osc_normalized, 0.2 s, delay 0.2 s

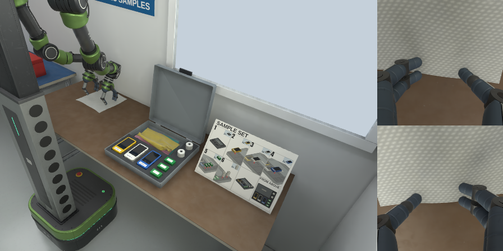R 433 24 37, 6 0 -100, 100 -3 6, 56, tips 0 -37 145, 12 36 146, -12 36 147. L 440 220 38, 5 0 -100, -100 3 -5, 55, tips 0 37 146, 12 -35 147, -12 -35 147. Base. Camera -581 -1204 982, 70 40 -59, 55 -83 9

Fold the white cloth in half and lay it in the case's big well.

[0.009, 0.003, -0.035, 0.002, 0.011, 0.004, 0.11, 0.000, 0.000, 0.000, 0.000, 0.000, 0.000, 0.000, 0.000, 0.000, 0.012, 0.005, -0.036, -0.002, 0.008, 0.005, 0.12, 0.000, 0.000, 0.000, 0.000, 0.000, 0.000, 0.000, 0.000, 0.000, 0.000, 0.000, 0.000]
